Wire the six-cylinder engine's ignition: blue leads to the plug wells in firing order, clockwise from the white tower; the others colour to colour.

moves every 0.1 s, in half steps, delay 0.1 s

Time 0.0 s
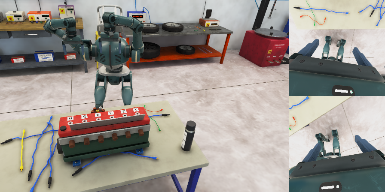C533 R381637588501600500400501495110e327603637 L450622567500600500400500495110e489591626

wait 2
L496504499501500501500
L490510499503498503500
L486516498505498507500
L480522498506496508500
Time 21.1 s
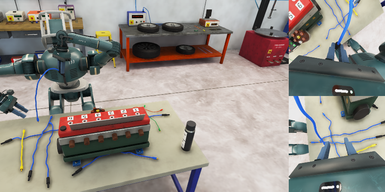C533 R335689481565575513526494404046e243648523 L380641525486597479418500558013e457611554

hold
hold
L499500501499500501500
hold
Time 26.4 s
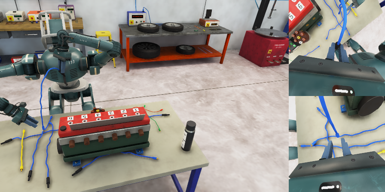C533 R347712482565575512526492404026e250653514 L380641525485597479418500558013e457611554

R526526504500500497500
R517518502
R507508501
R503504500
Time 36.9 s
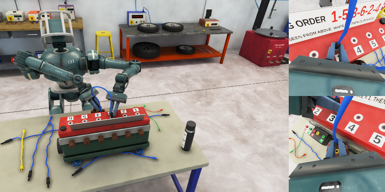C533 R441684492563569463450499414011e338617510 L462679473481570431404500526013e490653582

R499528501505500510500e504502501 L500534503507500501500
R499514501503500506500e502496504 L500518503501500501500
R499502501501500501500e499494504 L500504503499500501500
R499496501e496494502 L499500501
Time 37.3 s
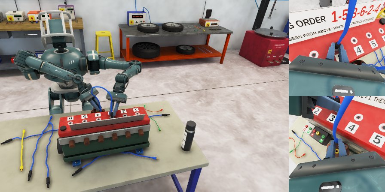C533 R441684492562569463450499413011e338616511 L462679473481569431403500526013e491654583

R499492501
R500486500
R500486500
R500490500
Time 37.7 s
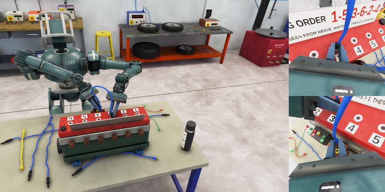C533 R441682492562570464450500414011e337614512 L462679473481569431403499526013e491653583

hold
hold
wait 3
R499504501
hold
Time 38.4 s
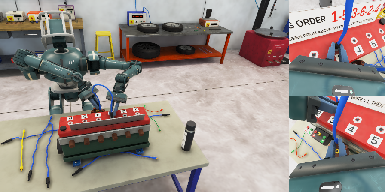C533 R441681492562570464450500414011e337614512 L462679473481569431403499526013e491653583

hold
hold
R503504500
R504508498497500500500
R504510498
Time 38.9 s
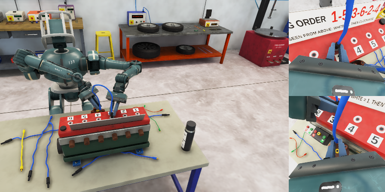C533 R441681492562570464450500414011e338615512 L462679473481569431403499526013e491653583

R501510499
R500510500
R500510500
R500510500
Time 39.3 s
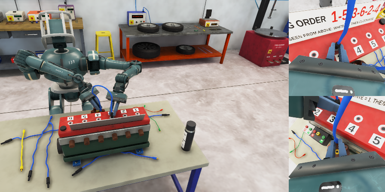C533 R441683492562569463450499414011e338616511 L462679473481569431403499526013e491653583

R500510500 L499500501
R499514501500500503500
R497516503502500504500
R497516503
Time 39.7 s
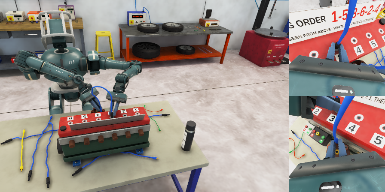C533 R441684492562569462450498414011e339616511 L462679474481569431403499526013e491653583

hold
R497516503
hold
hold
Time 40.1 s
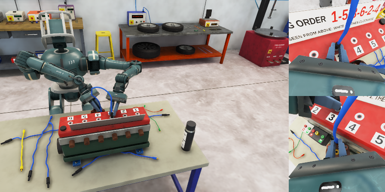C533 R441686492562569463450499414011e339617511 L462679474481569431403499526013e491653583

R496512504502498504500
R496518504503498506500 L500502500
R496526507505500507500
R496530507506500508500
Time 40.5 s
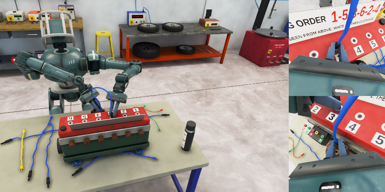C533 R441686492562570463450498413011e339617511 L462679474481569431403499526013e491653583

R496534507e513510501
R495538509506500508500
R495542509505500510500
L501504499
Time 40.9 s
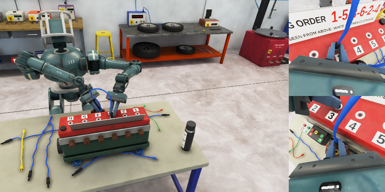C533 R441687492561570463450499414011e340617511 L462679474481569430403500526013e491653583

hold
hold
R496534507505498507500 L500500500
R496524507503498506500
R496516504503500503500 L500498500499500501500
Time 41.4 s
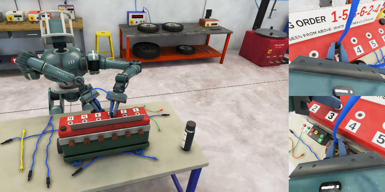C533 R441687492562569463450498413011e340617511 L462679474481569430403500526013e491654583

R496510504501500501500 L499496501
R497504503
R497500503501500501500 L499494501
R497498503500500500500
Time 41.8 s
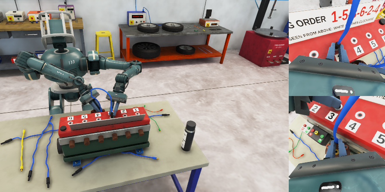C533 R441687492562569463450498413011e339617511 L462679474481569430403499526013e491654584

R497496503
hold
hold
R499498501 L499498501500500500500
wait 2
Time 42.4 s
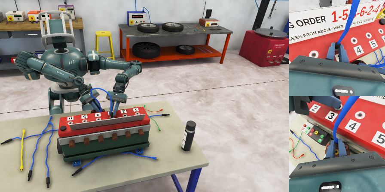C533 R441687492562569463450498414011e339617511 L462679474481569430403499526013e491653583

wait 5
R500500500500500500511 L500498500500500500511
hold
hold
hold
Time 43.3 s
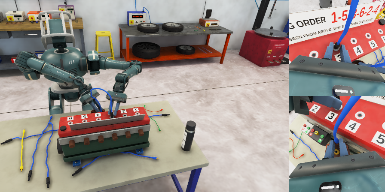C533 R441687492562569463450499414022e339617511 L462679473481569430403499526024e491653583

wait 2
L500502500
hold
R500498500
L500502500
L500502500497500500500
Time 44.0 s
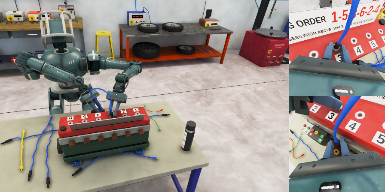C533 R441687492562569463450499414022e339617511 L462679473481569430403499526024e491653583

hold
L500500500500500500500
hold
R486492506 L504494517
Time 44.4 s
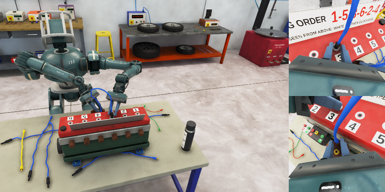C533 R441687492562569463450498414022e339617511 L462679473481569430403499526024e491654584

R464478519 L511488542
R436470529500502503500 L506482568500502500500
R412474529503504508500e435452506 L493482583501506499500
R395494521509508517500e431458505 L470488581504512496500
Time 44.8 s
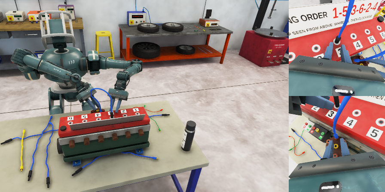C533 R432682496561570462449498414022e330610512 L464677483480569430404500527024e492654595

R387516509515514525524e436472499 L446494569505518494500
R388534499521518530500e444490490 L428500553507520493500
R392540494523518531500e451502486 L421504542507522493522
R393544493523518531500e454508483 L420504533505522494500
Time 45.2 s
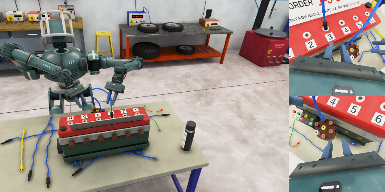C533 R410686498545583466441499419038e317606511 L452676497475572435408503538024e493653600

R395544491523518531500e454514480 L419506527503524494500
R395544491524518530500e452518481 L422508521503524494500
R395542494526516528500e449520481 L426510514501524493500
R394540496527516527500e449522481 L427510507500524494500
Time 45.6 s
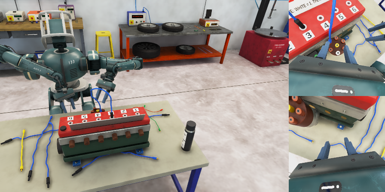C533 R388695497523595477432499427046e307609507 L436677502468575441415506553046e492652595

R394540496527518527500e448524483 L426512501498524496500
R394542496525518526500e447526484 L428516497497526497500
R394540496527518524500e445528486 L430516491497526497500
R394538496528518523500e438544482 L431516489497524497500
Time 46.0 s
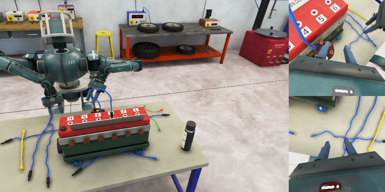C533 R366703496504600494423499436046e296615504 L421680503461575447427509567046e491652585

R395536497528518523500e432560479 L433516488497524497500
R397536498529518521500e428572481 L434516486497524497500
R398534497529516521500e430572488 L435516482497522497500
R399536495531516520500e435572495 L435518482497522497500
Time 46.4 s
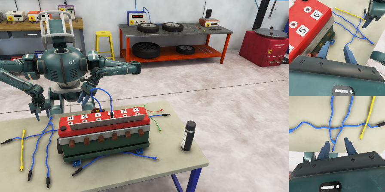C533 R344711496489598516416500446046e281628500 L407683500454575452439512579046e487653573

R402534495532518518500e441570500 L438518482496522496500
R404536497532518518500e444564506 L434518484496522496500
R404538497532516518500e452562508 L428520484496524496500
R416542497528514514500e466550507 L420520490496526496500
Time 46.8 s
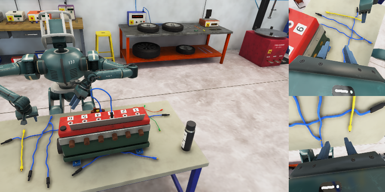C533 R323718496481589540410500457046e269642501 L393687496449575458453516587046e481654560

R440542497520512510500e479534505 L415518502493530496500
R467536500512506505500 L424512510494526497500
R487528499 L442508510497520497500
R499518499 L465504509497512497500
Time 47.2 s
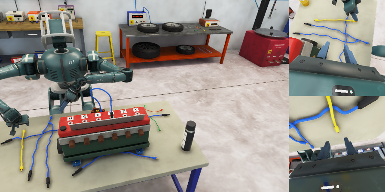C533 R312726496479582554407500463046e267648502 L377690497443575466471521593046e473655550

L483502507499506499500
hold
hold
hold
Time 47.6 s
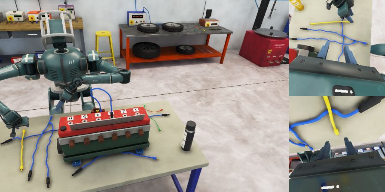C533 R312728496479582553407500463046e267649502 L374690498443575467475522594046e472655548

hold
hold
L500498500
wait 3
R499508499496502499481
R497516497491502498500e486514506
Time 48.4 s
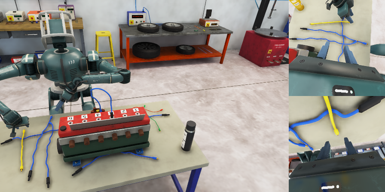C533 R312728495479582553407500463046e267649502 L374690498443575467475522594046e472655548

R497526497490504496500e481520510
R497532497490504496500e486524506
R499532499
R499526499496500499500
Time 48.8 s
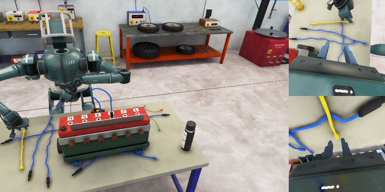C533 R312734495482586548406500465027e264653503 L374690498443575467475522594046e472655548

R501520499
R500514500
hold
R500502500
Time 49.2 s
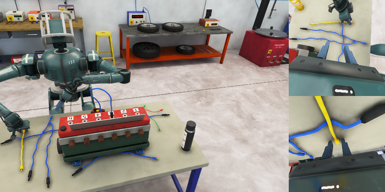C533 R311738495482587547406499465027e264654503 L374690498443575467475522594046e472655548

hold
R501500499500500500473
hold
R500500500
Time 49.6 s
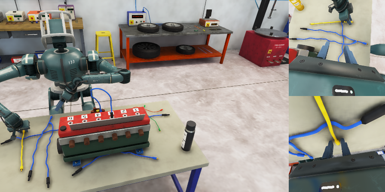C533 R312738495482587547406499465016e264654503 L374690498443575467475522594046e472655548

hold
hold
hold
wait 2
R500478500
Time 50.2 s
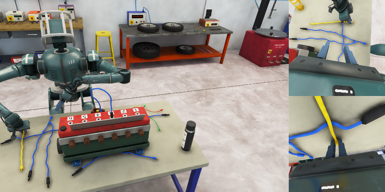C533 R312738495482587547406499465011e264654503 L374690498443575467475522594046e472655548

R500454503500498500500
R505430515499488499500
R513420530499476499500e492460509
R519416541496468499500
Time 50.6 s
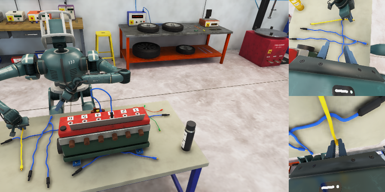C533 R312727497480587545408500460011e262649505 L374690498443575468475522594046e472655548

R525420547496464499500
R538428545494464495500
R552436541491468492500
R560446532490474491500
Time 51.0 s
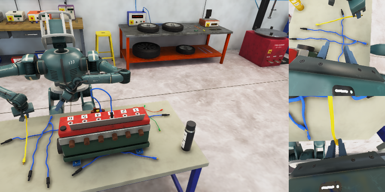C533 R319711506473590535421500438011e265641504 L374690498443575468475522594046e472655548

R558454522490478491500
R539448511494478492500e525464496
R514436505497478494500
R487418499499476499500 L500500500
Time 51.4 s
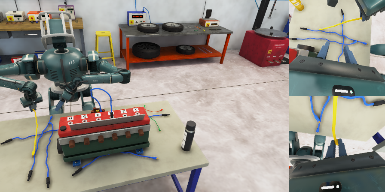C533 R329700509473593524433500426011e270634503 L374690498443575468475522594046e472655548

R467408495503472503500
R457404491505472507500e478456531
R454408491505474507500e482438541
R459418492502478507500e484436545
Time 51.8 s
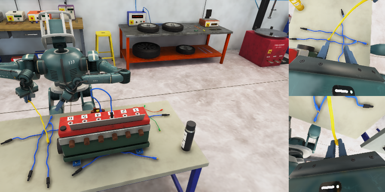C533 R323681509467592520448500415011e266625510 L374690498443575468475522594046e472655548

R466432493503482506500e488446540
R474452496503486506500e495456533
R483466495502490504500e497466527
R490482496e499480516
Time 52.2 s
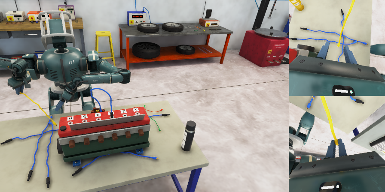C533 R316668508462591517459500409011e264615517 L374690498443575467475522594046e472655548

R496492499
hold
hold
hold
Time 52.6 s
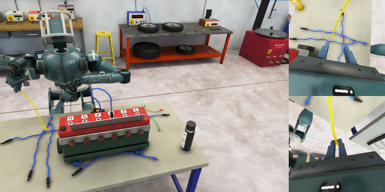C533 R315666507461591517460500408011e264614518 L374690498443575467475522594046e472655548

hold
hold
hold
hold
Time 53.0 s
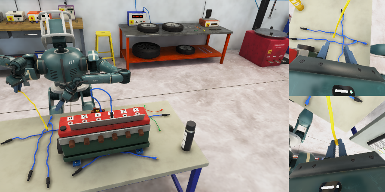C533 R315666507461591517460500408011e264615518 L374690498443575467475522594046e472655548

hold
hold
hold
hold
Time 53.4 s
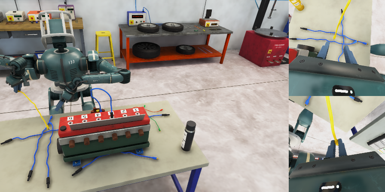C533 R315667507461591517460500408011e264615518 L374690498443575467475522594046e472655548

hold
L495518490497502500500
L489538482494504497500
L482558473491504498500e484522482
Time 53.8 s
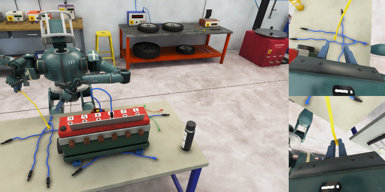C533 R315666507461591517460500408011e264615518 L373693497442575467476523594046e471657547

L476564467491504498500
L471564469
L470552473497502500500
L475538480
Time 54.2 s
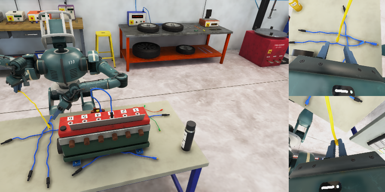C533 R315667507461591517460500408011e264615518 L368705491443574465479527594046e465663542

L479526487
L488514492
hold
L500502500
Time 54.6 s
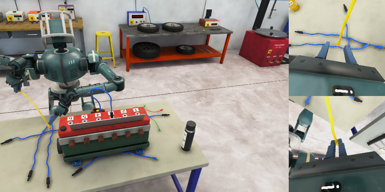C533 R315667507461591517460500408011e264615518 L364710488442574465479528594046e463665540

hold
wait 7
L493512499503502497479
L486524498507504495500
L480530495507504495500
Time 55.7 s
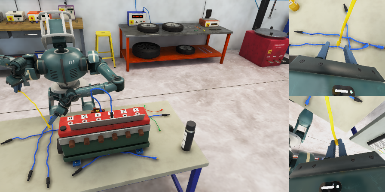C533 R315666507461591517460500408011e264615518 L363712488443575466480527594037e461666539

L483528492
L487520494501502499500
L491512495
hold
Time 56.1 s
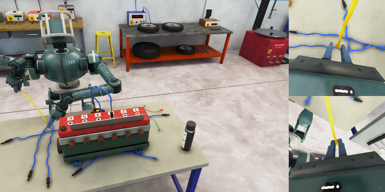C533 R315667507461591517460500408011e264615518 L360717487444577470482525595025e457668537

L499502499
hold
L500500500500500500475
hold
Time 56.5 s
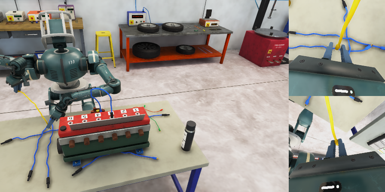C533 R315667507461591517460500408011e264615518 L360717487444577470482525595022e457668537

hold
hold
hold
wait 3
R525504499497500492500 L523494504501496501500
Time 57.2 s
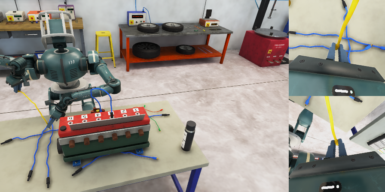C533 R315667507461591517460500408011e264615518 L360717487444577470482525595011e457668537

R554508497493502483500 L549488509503492506500
R582512496489504477500 L574476516505488507500
R597516494487506470500e536486487 L586464524506486508500e571478561
R599516495487506467500 L588450534505484507500
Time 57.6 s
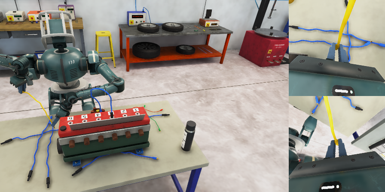C533 R327668506472595512458499409011e270613515 L371714489443576468475522594011e469666546

R595514496486506468500 L581440541505484507500
R590512495486506471500 L575434546505484507500
R586510494486504471500 L572430546505486507500
R583508494486504471500e528492493 L572430546502486507500
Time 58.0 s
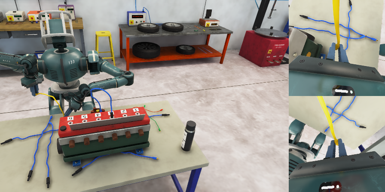C533 R347671505493600503455499411011e276612512 L388701497443574463463517591011e482660562

R585510496486506471500e531490496 L574430543502486507500
R592510494486506471500e536490492 L582434534503488506500
R597510494484506470500e543492491 L589440524503490506500
R600510493484506470500e549492490 L595450511503490508500
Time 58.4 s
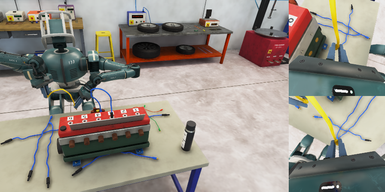C533 R365673503514599492451500413011e284609510 L404687505444572459454514588011e490656581

R603510496483504468500e553490492 L600458499503490508500
R605508495483504468500e558488496 L604468486502492507500
R603508493484506470500e564488498 L605478479502494507500
R603508493483506471500e571490502 L608488479502494507500
